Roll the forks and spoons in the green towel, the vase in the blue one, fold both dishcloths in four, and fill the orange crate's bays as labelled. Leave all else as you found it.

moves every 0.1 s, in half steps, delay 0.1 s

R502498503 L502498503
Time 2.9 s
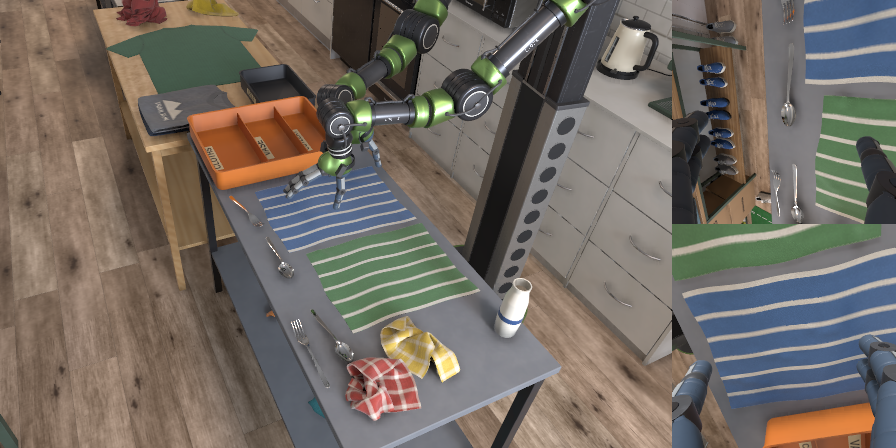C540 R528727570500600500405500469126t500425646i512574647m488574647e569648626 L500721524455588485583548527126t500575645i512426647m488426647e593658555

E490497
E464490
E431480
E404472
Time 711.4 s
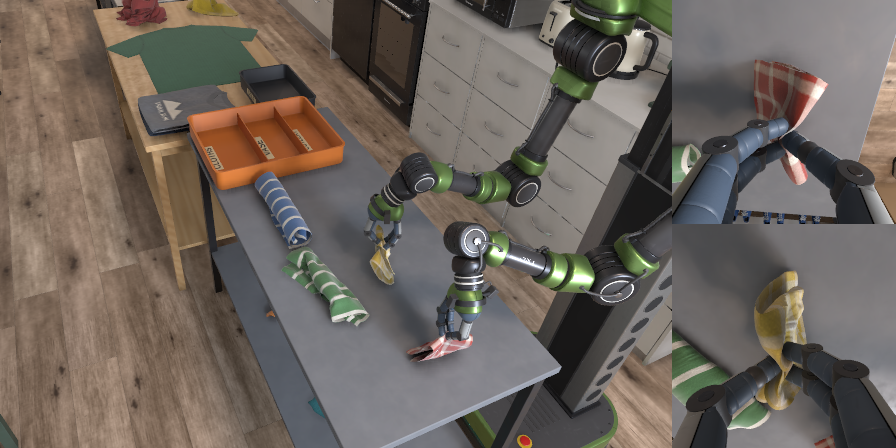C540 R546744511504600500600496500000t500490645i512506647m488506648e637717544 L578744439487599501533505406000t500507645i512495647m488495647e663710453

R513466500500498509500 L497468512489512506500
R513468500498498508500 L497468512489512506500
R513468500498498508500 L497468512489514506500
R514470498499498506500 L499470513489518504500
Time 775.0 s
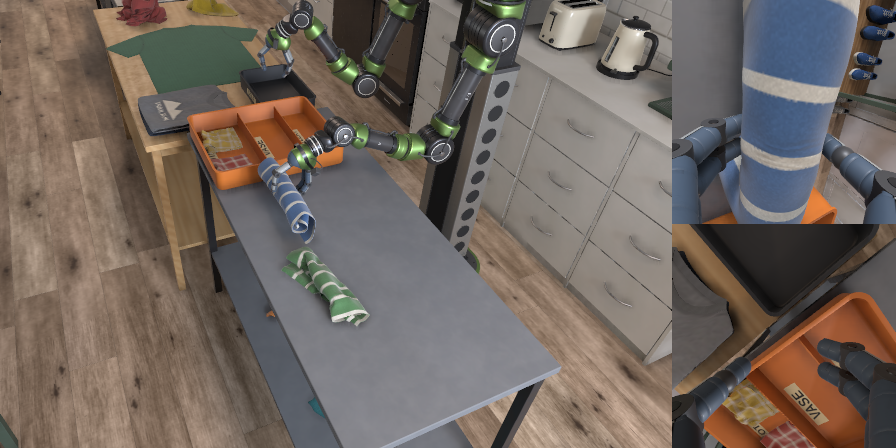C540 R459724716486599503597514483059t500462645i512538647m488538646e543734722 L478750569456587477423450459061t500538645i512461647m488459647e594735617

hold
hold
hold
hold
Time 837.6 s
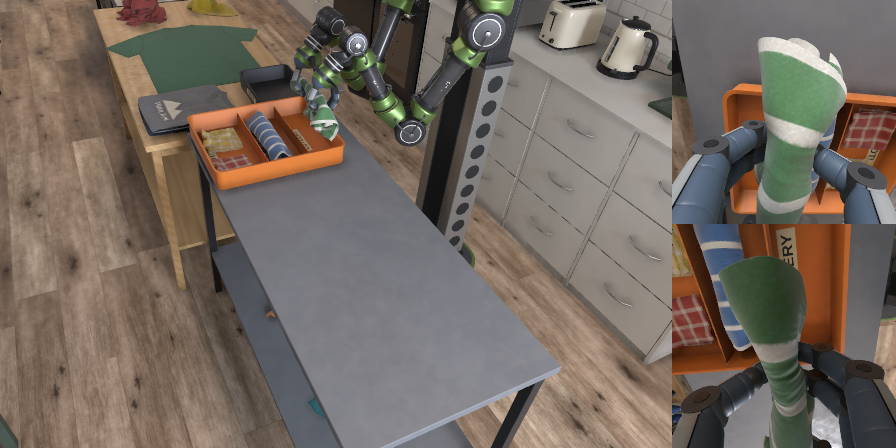C540 R490715656498599489592506538005t500488643i512513645m488508644e543729706 L503714628490599505410494457004t500511643i512494644m488487645e575730635

B500494500
B500492500
B500490499
B500489499
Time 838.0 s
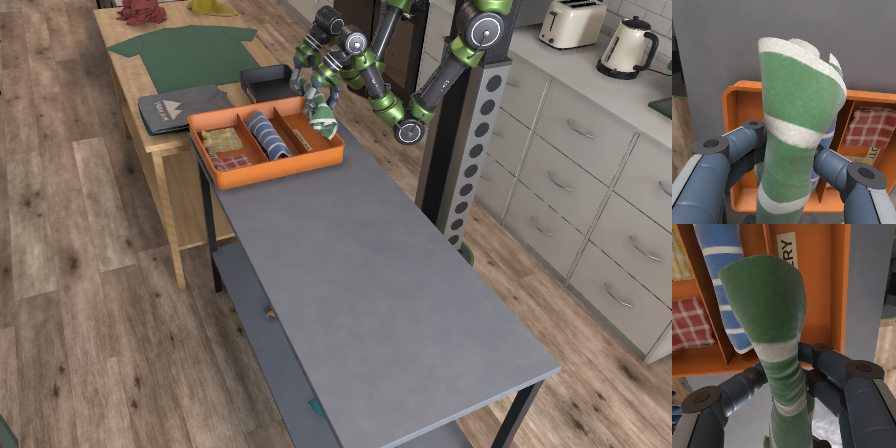C540 R490715658498599489592506538005t500488643i512513645m488508644e542729709 L502714630490599505410494457004t500511643i512494644m488487645e574730637

B501489500
B501488500
B500486500
B500485500
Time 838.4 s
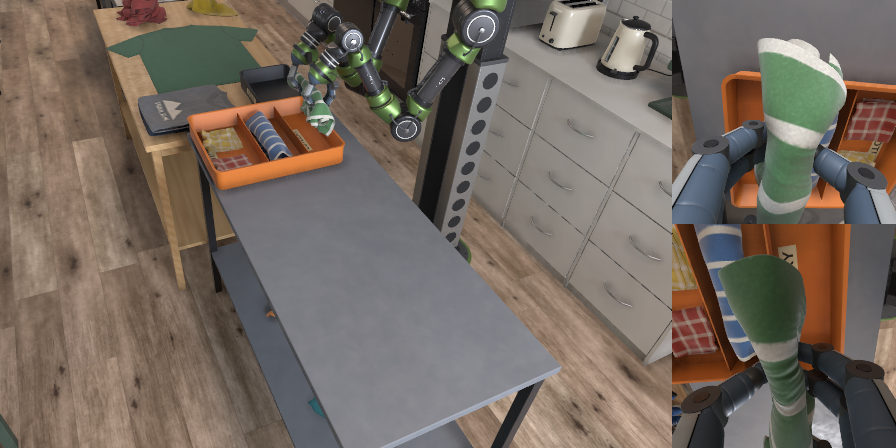C540 R487715662498599489592506538005t500488643i512513645m488508644e540729713 L500714635490599505410494457004t500511643i512494644m488487645e572730642

B500484500
B500484500
B500484500
B500483500
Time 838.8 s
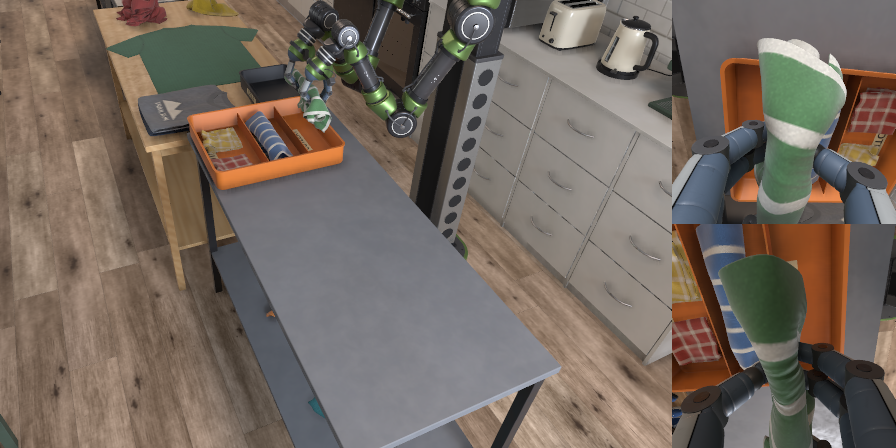C540 R484715669498599489592506538005t500488643i512513645m488508644e537729720 L497714641490599505410494457004t500511643i512494644m488487645e569730648

B500483499
B500483499
B500484500
B500484500
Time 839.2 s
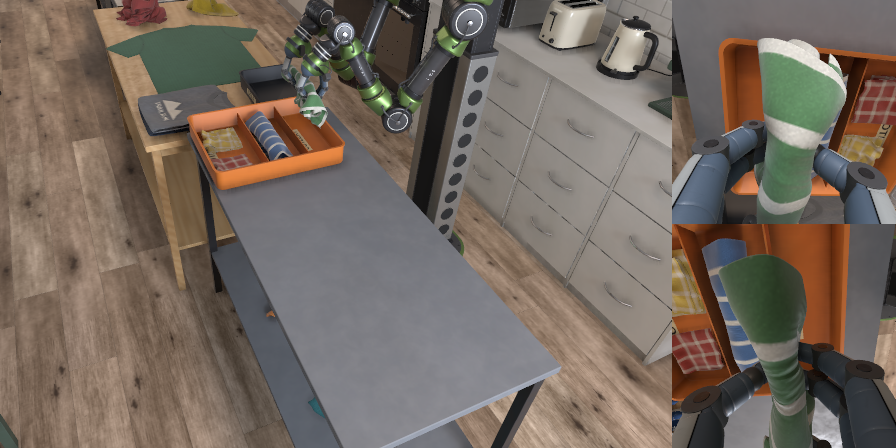C540 R481715676498599489592506538005t500488643i512513645m488508644e534729727 L494714648490599505410494457004t500511643i512494644m488487645e566730655

B500484500
B500485500
B500487500
B500488500
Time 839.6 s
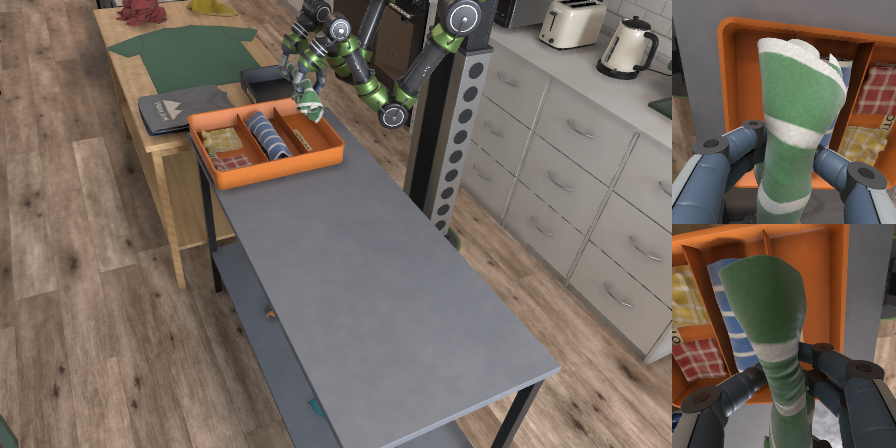C540 R478715682498599489592506538005t500488643i512513645m488508644e531729733 L491714654490599505410494457004t500511643i512494644m488487645e563730661

B500488500
B500489500
B500491499
B500493500
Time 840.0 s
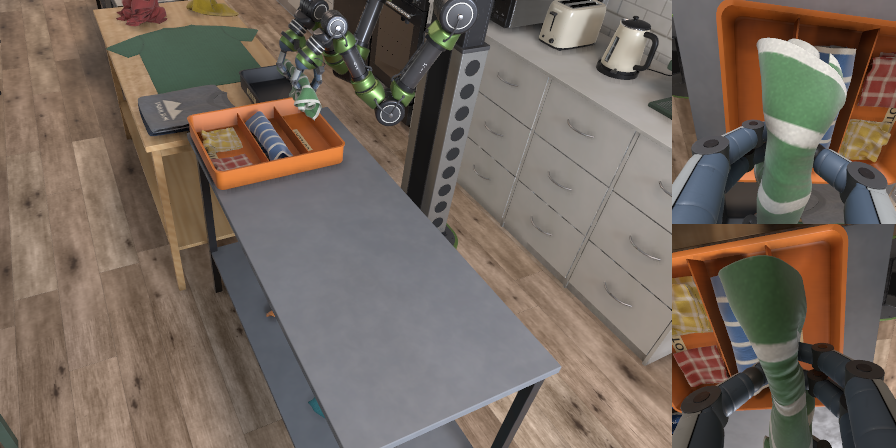C540 R476715687498599489592506538005t500488643i512513645m488508644e529729738 L489714659490599505410494457004t500511643i512494644m488487645e561730666

B500495500
B500496500
hold
hold
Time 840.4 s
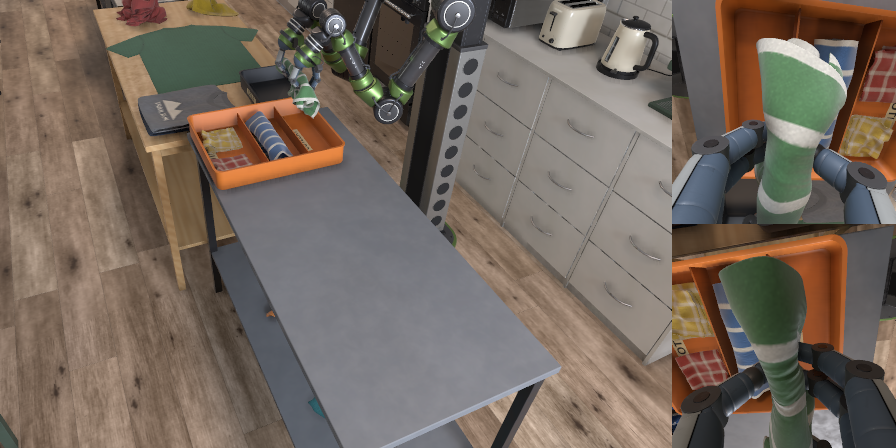C540 R475715689498599489592506538005t500488643i512513645m488508644e528729740 L488714662490599505410494457004t500511643i512494644m488487645e560730668

hold
R503498499500500500500 L503498499500500500500
R502498501 L502498501
hold
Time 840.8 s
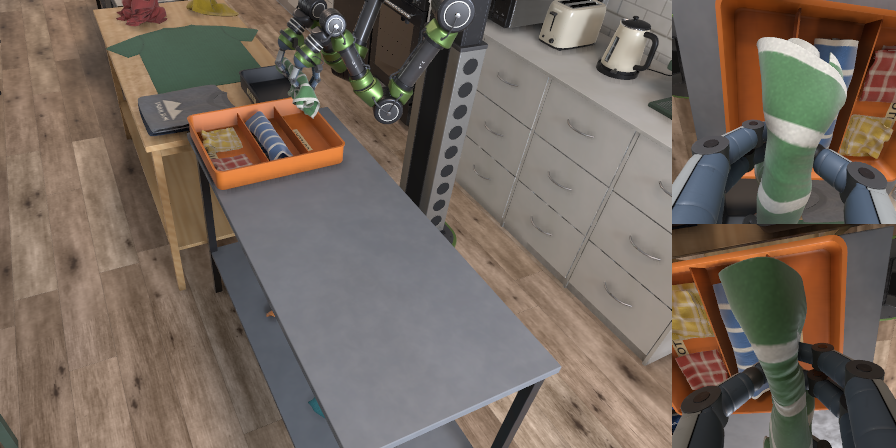C540 R475715689498599489592506538005t500488643i512513645m488508644e528729740 L488714662490599506410494457004t500511643i512494644m488487645e560730669

hold
hold
R503520499 L503520499
R502542496500498500500 L501542498
R502558496 L502560496499498502500
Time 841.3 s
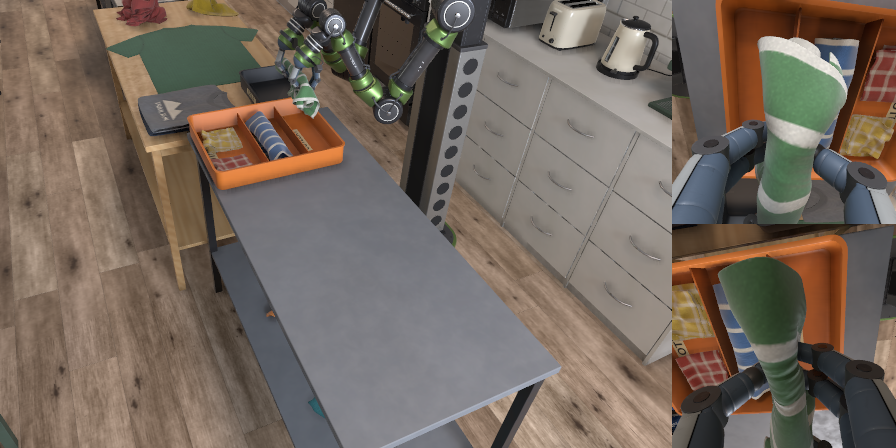C540 R475716689498599489592506538005t500488643i512513645m488508644e529729740 L488715662491599506410494457004t500511643i512494644m488487645e560730668

R502560496499496502500 L502562496
R502560496 L502562496
R502560495 L502562496497498501500
R501558494 L500558496
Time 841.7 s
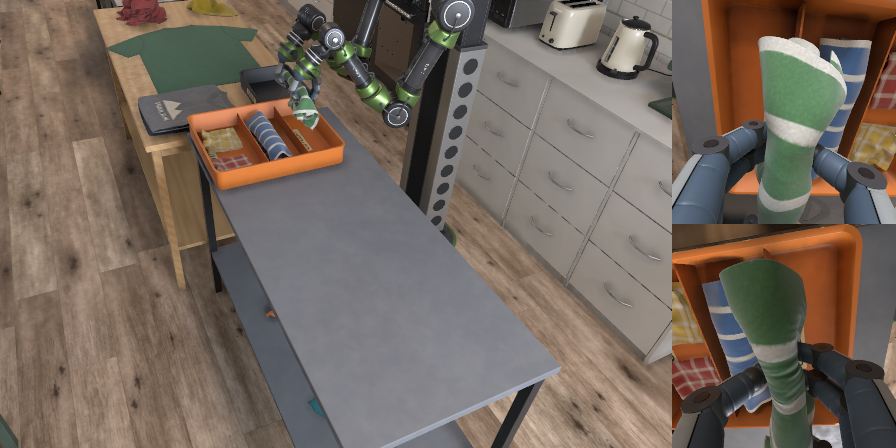C540 R475726688498599489592506539005t500488643i512513645m488508644e534733746 L488726661490599506410494457004t500511643i512494644m488487645e569734669

R502554496500498500500 L499554497
R501544498 L501546498499498502500
R503536499 L502538501
R503528499499498502500 L502530501
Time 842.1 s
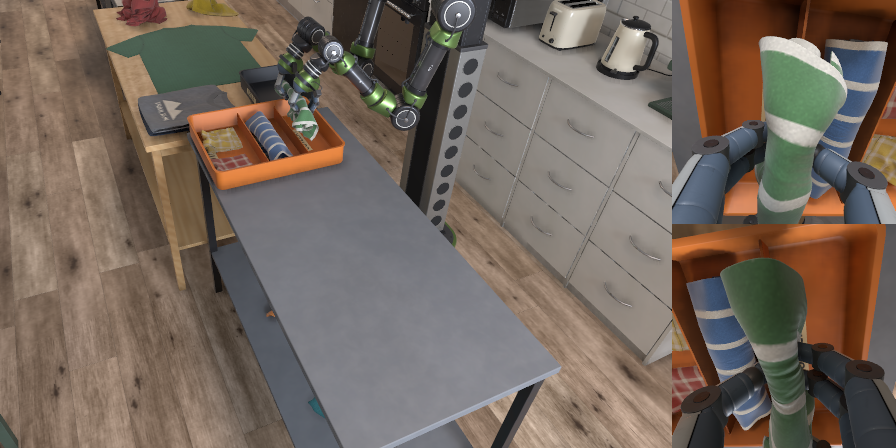C540 R475736688498599490592506539005t500488643i512513645m488508644e538735751 L487736660490599505410494456004t500511643i512494644m488487645e576736669

R504524500 L502524501
R504520500 L504520502
R505518502 L504520502
R507518503 L507520503
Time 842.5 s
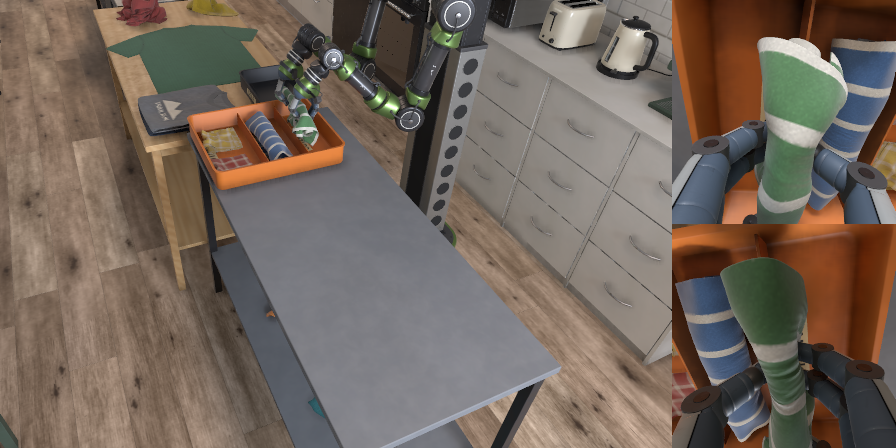C540 R475741687497599489591507540005t500488643i512513645m488508644e541736753 L488741660490599505410493456004t500511643i512494644m488487645e580737669

R511518505501498498500 L508520506500500500500
R513518506 L510518507
R513516506 L512518508501500498500
R515516506501500498500 L513518506
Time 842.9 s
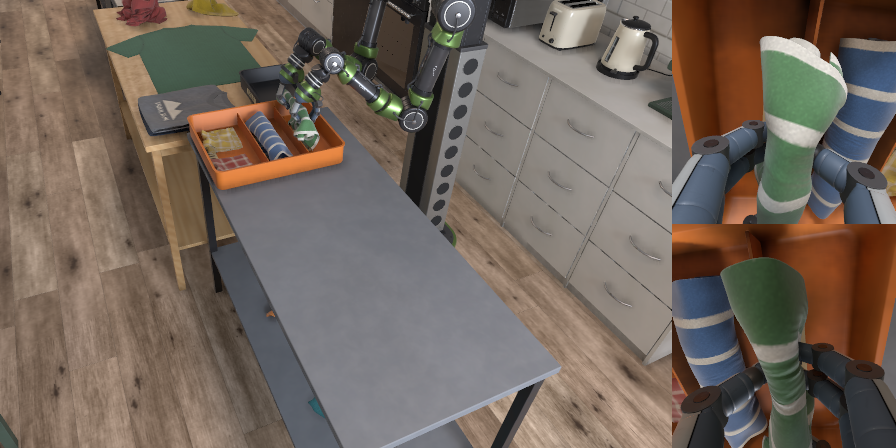C540 R476745688498599490591506540005t500488643i512513645m488508644e542737755 L489745661490599506410494456004t500511643i512494644m488487645e583737669

R515518506 L515518506
R516518507501498498500 L515518506499498497500
R516516507501498498500 L516518509
R518516508502498496500 L516518509499500497500
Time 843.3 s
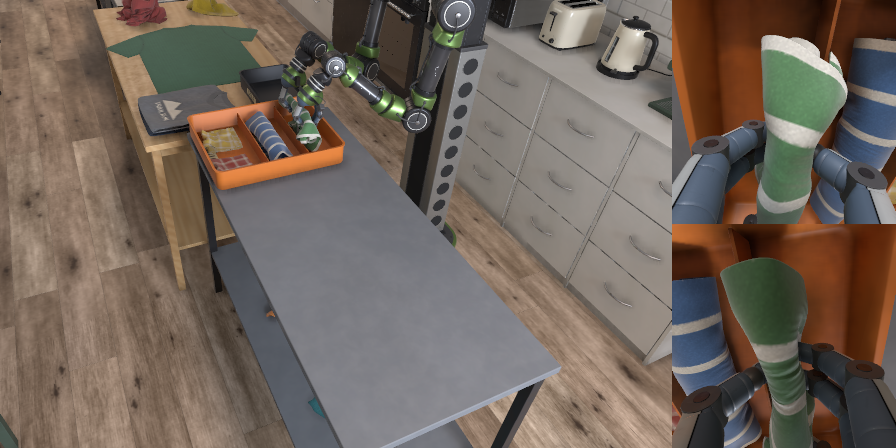C540 R478749689499600490592505540005t500488643i512513645m488508644e545737757 L491749662492599506410495456003t500511643i512494644m488487645e586738670

R518516508 L517518510501500498500
R518518508502500496500 L516518507502500496500
R519516506502500496500 L516518507502500496500
R518516508502498496500 L516516507502500496500
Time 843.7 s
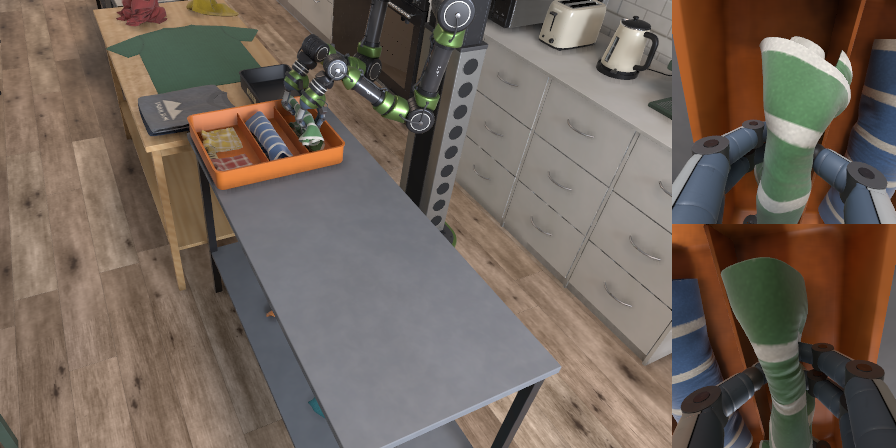C540 R481752690501600491592503540005t500488643i512513645m488508644e547738760 L494752663494600507410498456003t500511643i512494644m488487645e589738670

R516514507502498496500 L514516508502500496500
R515514506502498495500 L514514508502500496500
R513514506 L513514506502500496500
R511514505502498495500 L511516505502500496500
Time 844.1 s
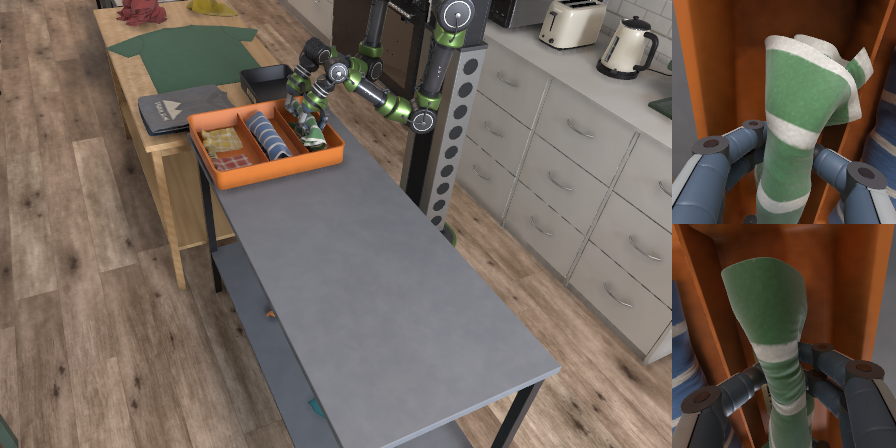C540 R484755692503600493591500540005t500488643i512513645m488508644e548738761 L497755664497600509410501456003t500511643i512494644m488487645e591739670

R511514505 L509516504500500496500
R507516503502498496500 L505518502500500496500
R504518502502498496500 L502518501
R500520500 L498520499501500498500
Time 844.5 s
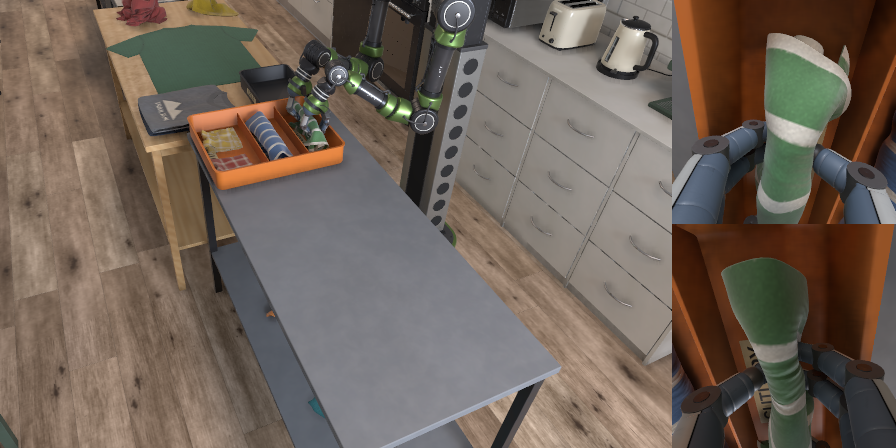C540 R485758692506600494591497541005t500488643i512513645m488508644e549739762 L498758665500600509410504457003t500511643i512494644m488487645e592739670

R496520498501500498500 L496520498
R496518498 L496518498
R498516499 L496518498
R498512499 L496514498
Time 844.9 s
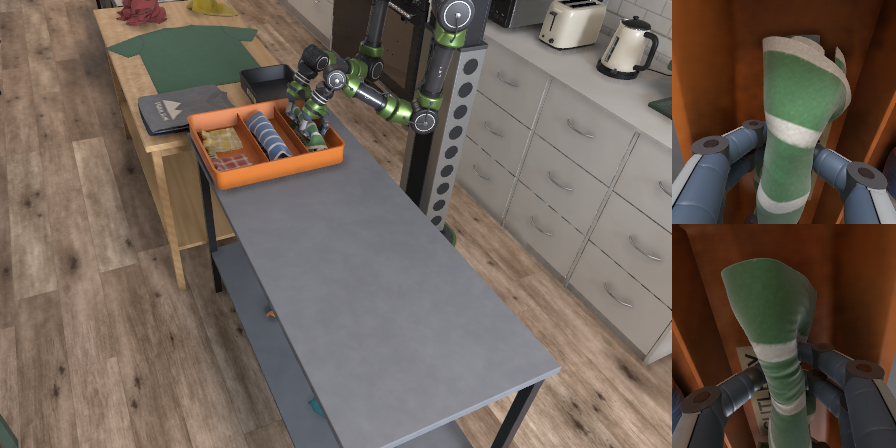C540 R485762692508600495591495541005t500488643i512513645m488508643e549739762 L498762665501599510410505457003t500511643i512494644m488488645e593739670

R500512500 L497512501
R498512499 L497512501
R498512499 L498512499
R500506500498498499500 L498510499500500500500
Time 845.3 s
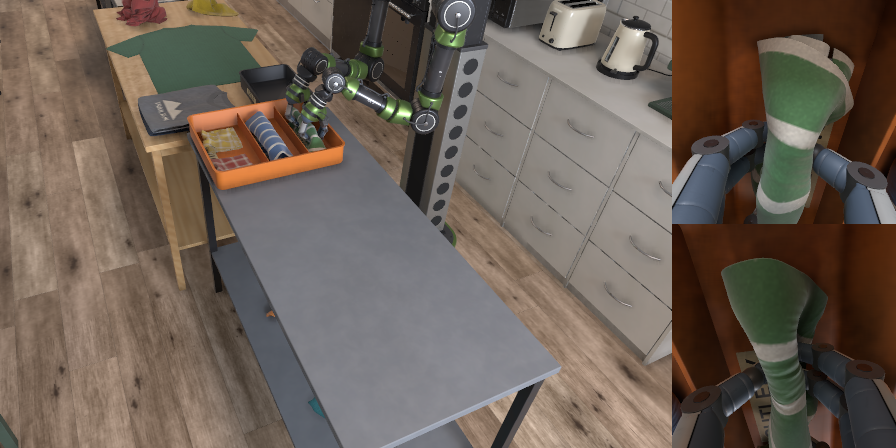C540 R484765692508600495591495541005t500488643i512513645m488508643e549739762 L497765664501599510410505457003t500511643i512494644m488488645e593739670

hold
R502500501
hold
hold
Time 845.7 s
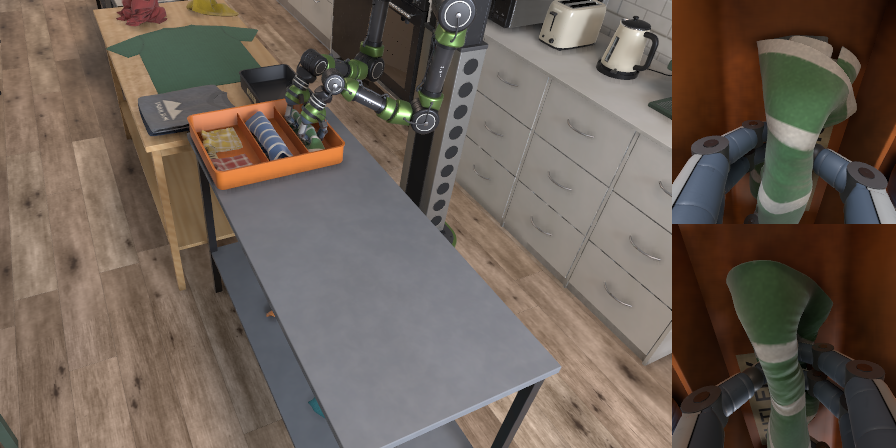C540 R484766692508600494591495541005t500488643i512513645m488508644e549739763 L497765664501599511410505457003t500511643i512494644m488487645e593739670

hold
hold
hold
hold
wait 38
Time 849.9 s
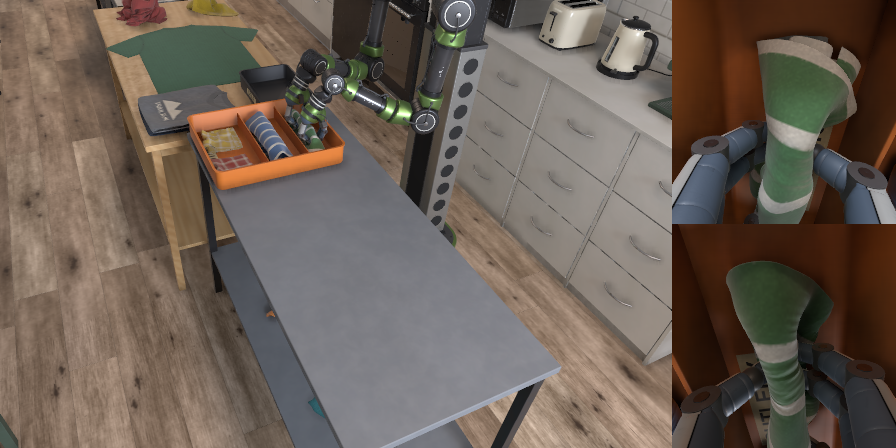C540 R484766692508600494591495541005t500488643i512513645m488508644e549739763 L497765664501599511410506457003t500511643i512494644m488487645e593739670

hold
hold
hold
hold
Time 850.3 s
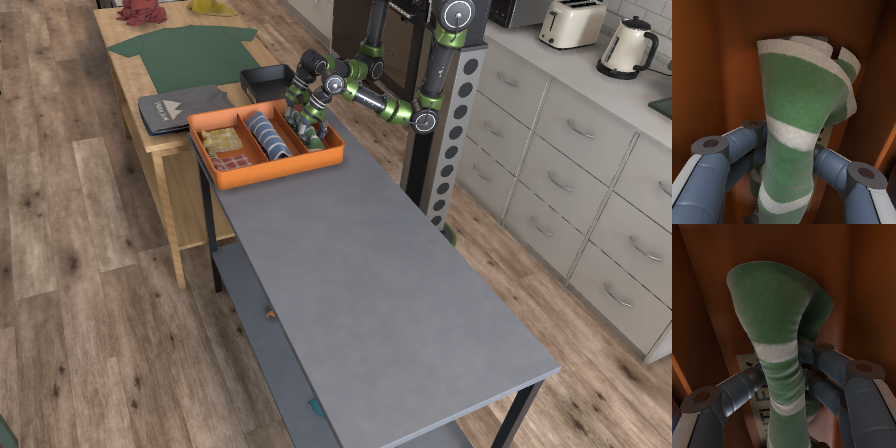C540 R484766692508600494591495541005t500488643i512513645m488508644e549739763 L497765664501599511410506457003t500511643i512494644m488487645e593739670

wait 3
L502502501
Rt500517492i500485494m500491497 Lt500484492i500509496m500515494
R502496501t500514494i500487496m500494498 Lt500487494i500506497m500513496
Rt500513495i500488496m500495498 L500502500t500489495i500505498m500512496
Rt500505498i500494498m500501500 L500500500t500496499i500499501m500506499
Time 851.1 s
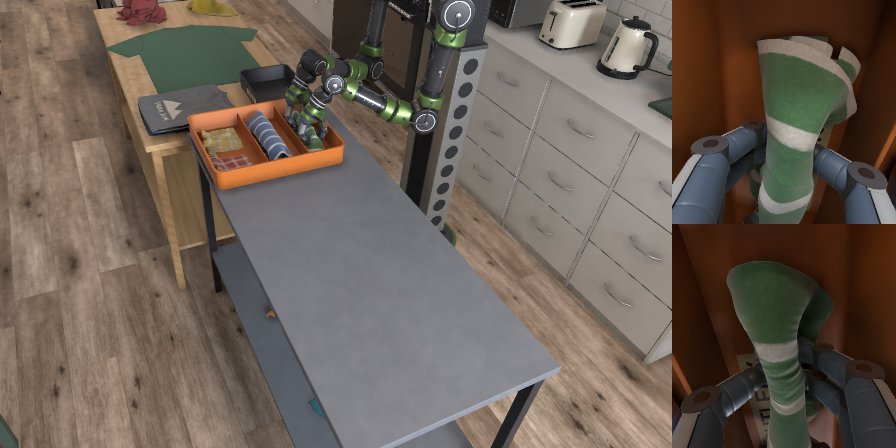C540 R484766692508600494591495541005t500488644i512513646m488508644e549739763 L497765664501599511410506457004t500511643i512494644m488487645e593739670

Rt500497501i500501500m500507502 Lt500504502i500492503m500499501
Rt500494502i500504501m500509503 Lt500508503i500491502m500496501
Rt500493502m500509503 Lt500508503i500491502
Rm500504501 Lt500507502i500494501m500497500
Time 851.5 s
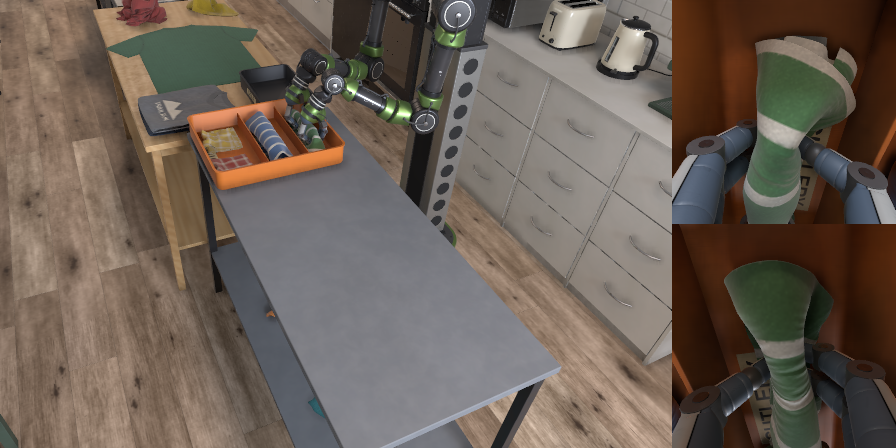C540 R484766692508599494591495541012t500486645i512515646m488513646e549739763 L496765664501599510410505457011t500513644i512487646m488485646e593739670

Rt500495500i500504500m500504500 Lt500509501i500495500m500496500
Rt500497500 Lm500497500
R500498500 Lt500506500
Lt500503500
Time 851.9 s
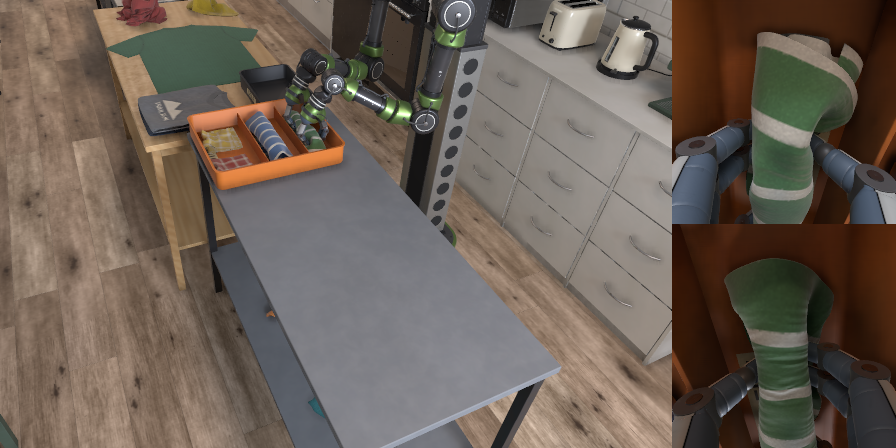C540 R484766692508599494591495541023t500479646i512519647m488519647e549739763 L496765664501599510410505457026t500523646i512480647m488480647e593739670

Rt500497500i500503500m500504500 Lt500505500i500497500m500497500
hold
L500498500
hold
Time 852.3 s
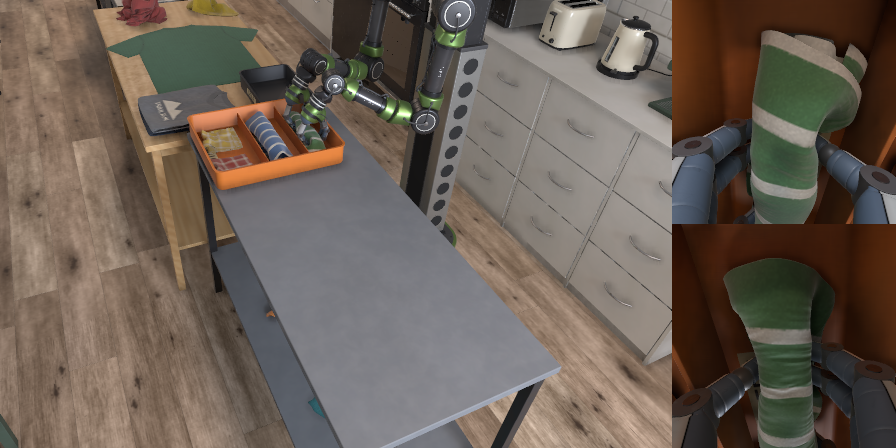C540 R484765692508599494591495541028t500477646i512522647m488522647e549739762 L497765664501599510410505457031t500526646i512478647m488478647e593739670

Rt500496500i500503500m500503500 Lt500505500i500497500m500497500
R502498501t500497500 Li500497500m500497500
Rt500497500
L500498500
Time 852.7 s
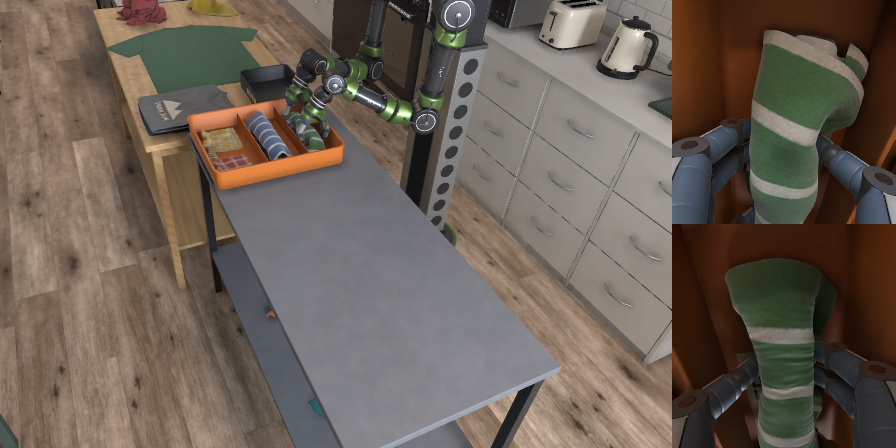C540 R484765692508599494591495541034t500474646i512525647m488525647e549739762 L497765664501599510410505457036t500529646i512475647m488475647e593739670

R502498501t500496500i500504500m500504500 L500496500t500506500i500496500m500496500
R502496501t500497500
R500494500t500496500i500505500m500505500 L500494500t500507500i500493500m500495500
R500490500 L500490500i500493500m500495500
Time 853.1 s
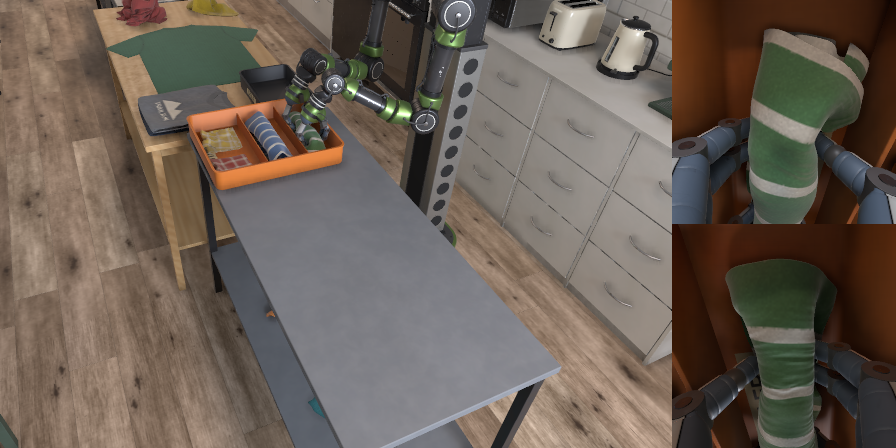C540 R484765692508599494591495541040t500470646i512528647m488528647e549739762 L496765664501599510410505457040t500531645i512474647m488473647e593739670

R500488500t500495500i500506500m500506500 L500486500t500509500i500490500m500493500
R502484501t500495500i500506499 L500484500499500502500t500509500i500490500m500493500
R502484501499500502500t500495500i500507499m500504500 L502484501t500509500i500489500
R500484500t500497500i500504499 L502484501i500491500m500498500
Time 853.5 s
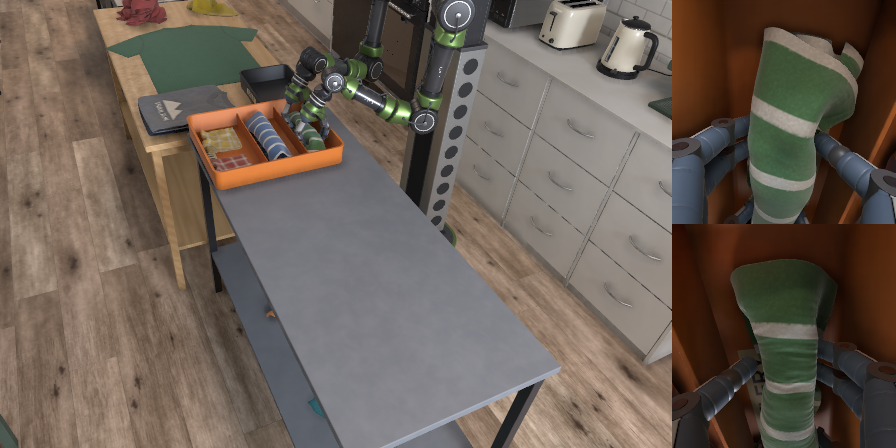C540 R483763691508599494591495541050t500466646i512533647m488533647e549738762 L496763664500599510410505457052t500536645i512468647m488467647e592739670

R500484500t500497500i500506500m500503500 L502484501t500508499i500490499m500497500
R502482501499500502500 L499482502499498502500i500491499m500498500
R502478501t500497500m500504500 L499480502t500508499i500489499m500496500
R502476501498500504500t500497500 L502476501t500507500
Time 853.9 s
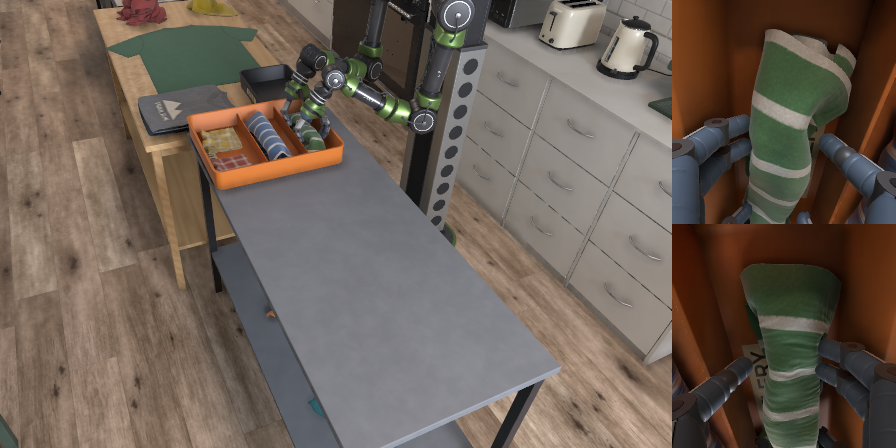C540 R483761691507600494591496541057t500463646i512538646m488536647e548738761 L496761664500600510410504457061t500541645i512463646m488464647e591739670

R500474500t500496500i500504500m500504500 L502474501499500502500t500507500i500490499m500496500
R500472500i500502500 L502472501t500505500
R501470498499502502500t500496500i500503500m500504500 L502470501498500504500t500505500i500490499m500497500
R502470501498502504500 L502470501
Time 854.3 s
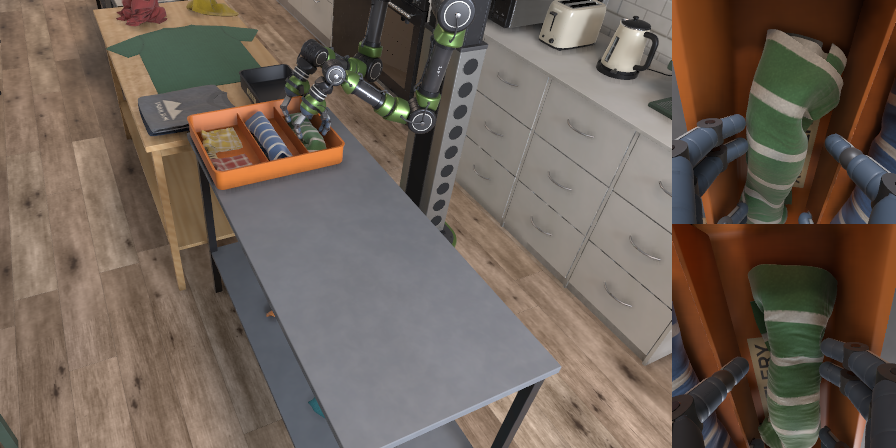C540 R483756691506600493591497541064t500459646i512541647m488540647e547738760 L496756664498600509410503456070t500546645i512457646m488460647e590739670

R502472501t500496500i500503500m500504500 L502470501497500503500t500500501i500497501m500496500
R499470502 L501470498t500497501i500504501
R498466504499500502500t500496500i500504500m500505500 L502466495499500502500t500499501i500503501m500495500
R497462507499500502500i500504500 L504464491499500502500
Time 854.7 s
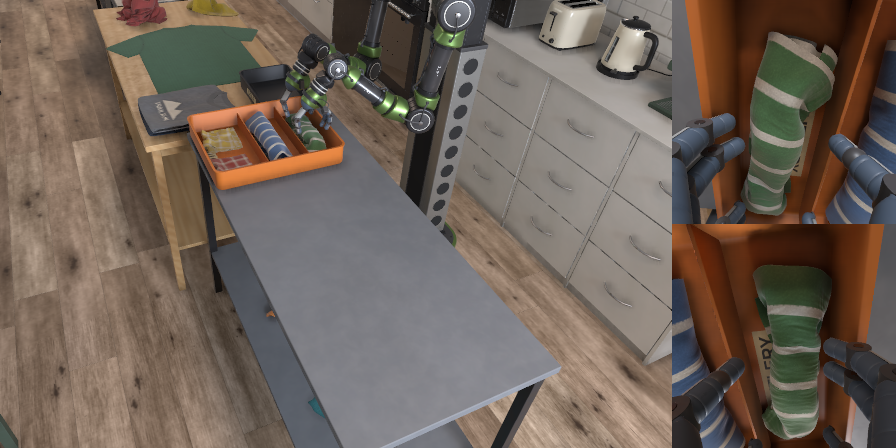C540 R483751691504600492591499541071t500455646i512543647m488543647e546738759 L496751664497600508410501456078t500548645i512450646m488457647e588738670

R495458511498500504500t500495500i500506500m500505500 L505458489498500504500t500503500i500498500m500495500
R494456515i500504500 L508456488
R495456517t500495500i500505500m500505500 L508454486t500505500i500495500m500495500
R495454517499500502500 L508454486499500502500m500496500
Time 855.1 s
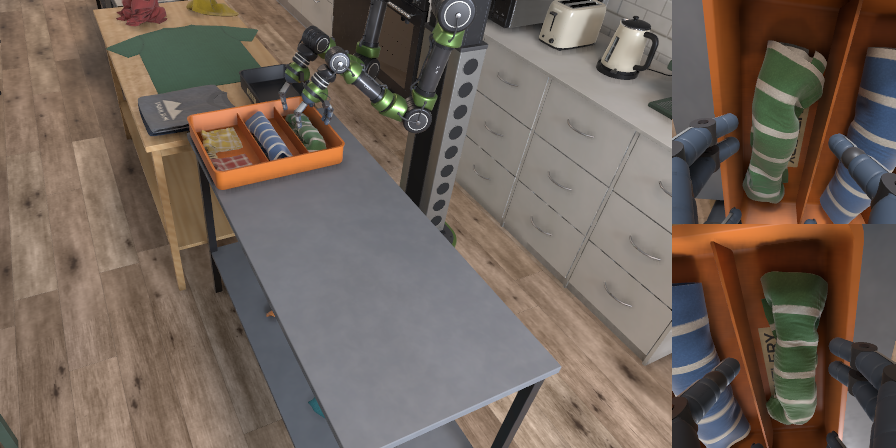C540 R482744693503600492591501541081t500451646i512549647m488548647e544737757 L496744662495600507410499456081t500550646i512451646m488452647e586738669

R494454515t500495500i500505500m500506500 L506454485t500505500i500495500m500494500
R494454515499500502500i500504500 L506454485499498502500
R494454515499500502500t500494500i500506500m500506500 L508456486t500505500i500495500m500495500
R494454515 L509454484499500502500m500496500
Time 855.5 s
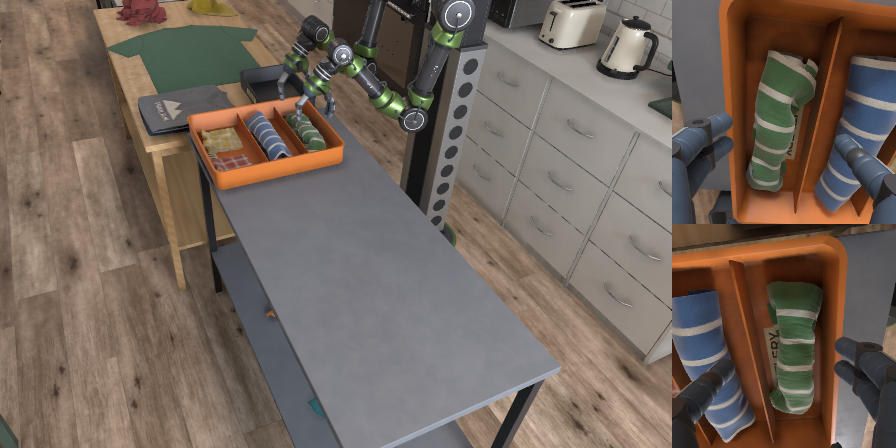C540 R480736695502600491591502541091t500446646i512553647m488554647e541737755 L497736659494600507410498456092t500555646i512446646m488446647e582737669

R496464514499500502500 L508462488
R499478508 L505478493499500502500
hold
hold
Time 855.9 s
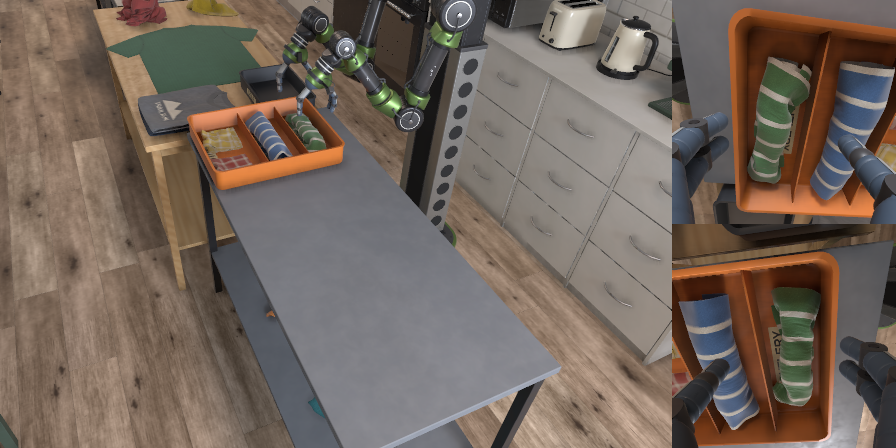C540 R479730698501600490591503541099t500441646i512557647m488558647e539736753 L498730657493600507410497456098t500558646i512443646m488443647e578736668

L502498501
hold
R499496513502502501500t500498500i500502500m500502500 L509496491498498499500t500503500i500497500m500498500
R490490533503508503500 L519490471496492500500
R484486550503512503500t500496500i500504500m500504500 L529486454496488500500t500505500i500495500m500496500
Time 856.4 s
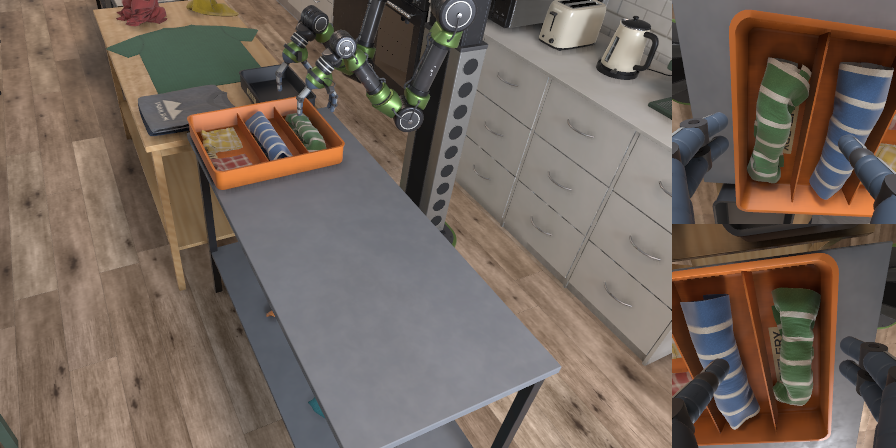C540 R479729698501600491591503540100t500441646i512558647m488558647e538736753 L498730656493600506410497456100t500559646i512442646m488442647e578736668

R482482560502516505500 L535484446496484500500i500497500
R482482560502516505500t500495500i500505500m500505500 L538484445496484500500t500504500i500495500m500495500
R480482561505516504500 L537482442494484499500i500497500
R480484561505516504500t500495500i500505500m500505500 L537482442494486499500t500504500i500495500m500495500
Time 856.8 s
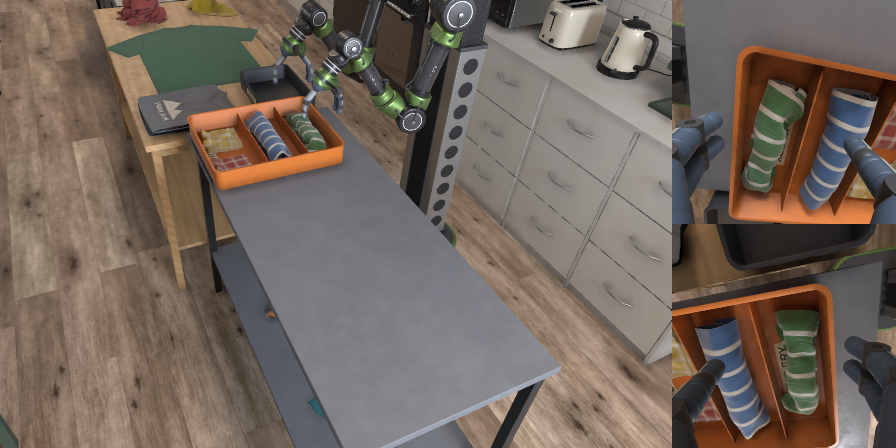C540 R476727707497600492594505532108t500437646i512562647m488562647e538736755 L504727647492600503415495448109t500564646i512438647m488438647e579737666

R480482561505514504500 L537482442494484499500i500497500
R481484562505514504500t500496500i500505500m500504500 L536484444494484499500t500505500i500496500m500495500
R481482562503516503500 L536484444493484501500i500497500
R480482561502516505500t500496500i500504500m500504500 L536484444493486501500t500504500i500496500m500496500
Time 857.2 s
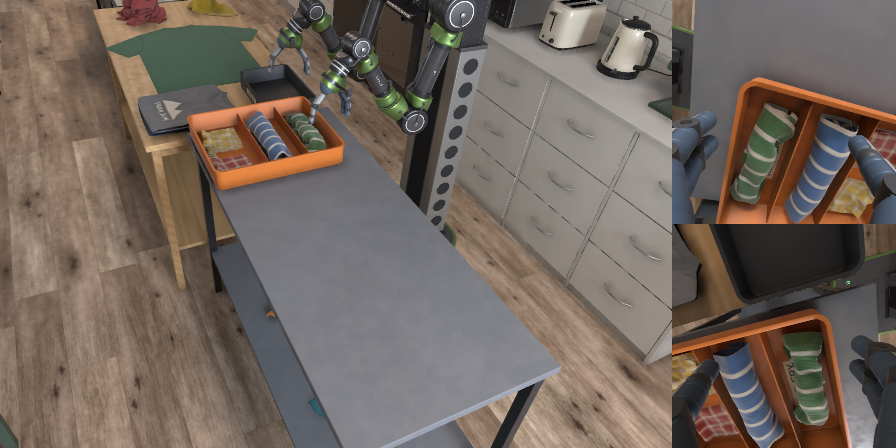C540 R472724718494600495597507524119t500431646i512567647m488567647e537736757 L510724637492600499420493440119t500568646i512433647m488433647e580737664

R480482561504516506500 L536482444496486500500
R480484561504516506500t500496500i500504500m500504500 L537482442496484500500t500504500i500496500m500496500
R480484559505516504500 L537482442494484499500
R484486550503512503500t500498500 L529486454494486499500
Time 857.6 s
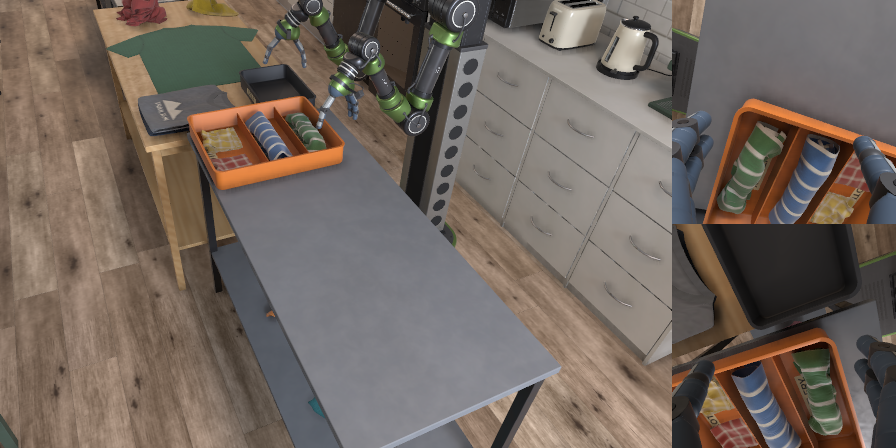C540 R468721729491600497599509514126t500427646i512572647m488572647e535736759 L516721626492600496426491434126t500573646i512428646m488428647e581737661

L518492473
L509496491
hold
hold
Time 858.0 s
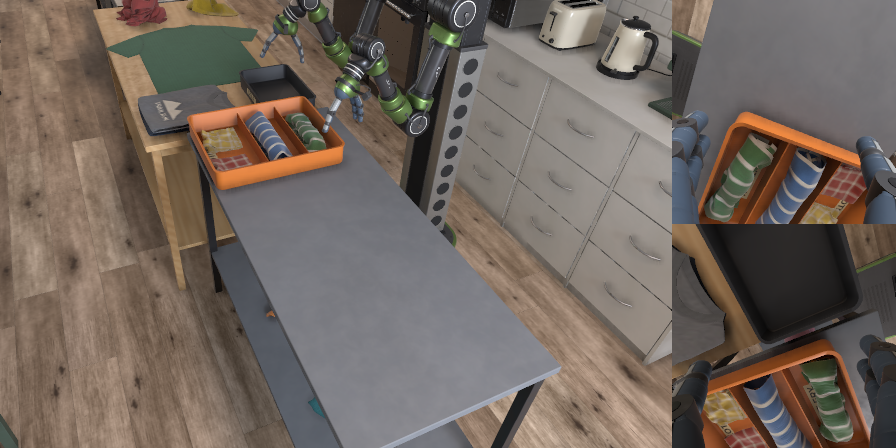C540 R466719735490599499599511509126t500425646i512574647m488574647e534736760 L520720620493599493430490429126t500575646i512426646m488426647e581736659

hold
hold
hold
L501500503
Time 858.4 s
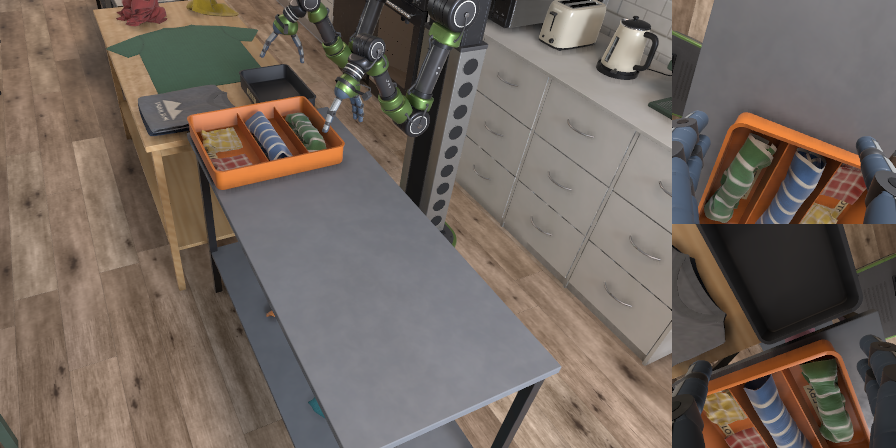C540 R466719735489599499599511509126t500425646i512574647m488574647e534736760 L520720620493599492430489429126t500575646i512426646m488426647e581736659

hold
hold
L501498503
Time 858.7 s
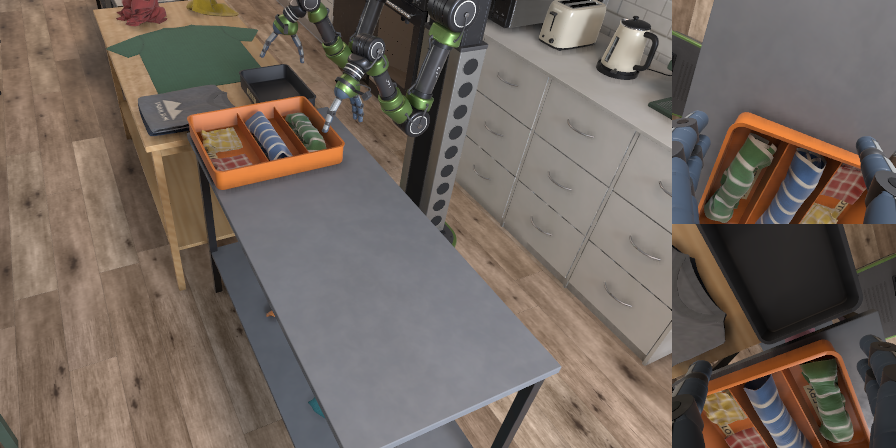C540 R466719735489599499599511509126t500425646i512574647m488574647e534736760 L520720620493599492430489429126t500575646i512426646m488426647e581736660

hold
hold
hold
hold
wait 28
done
